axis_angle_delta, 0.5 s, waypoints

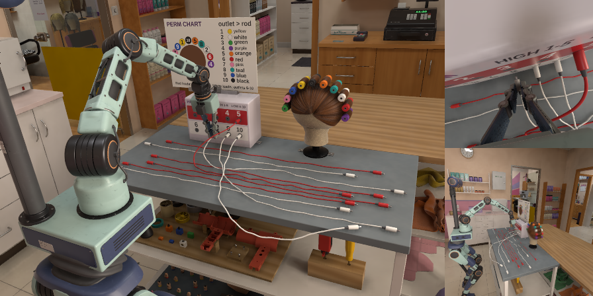R 688 28 71, 25 0 -97, 0 -100 0, 12. Base. Camera -585 -711 702, 79 43 -43, 45 -89 -8

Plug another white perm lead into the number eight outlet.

position: 2.0 0.0 0.0; rotation: 0.27 -0.96 0.00 0.2; gripper: 0.7
base: 0.0 0.1 0.0
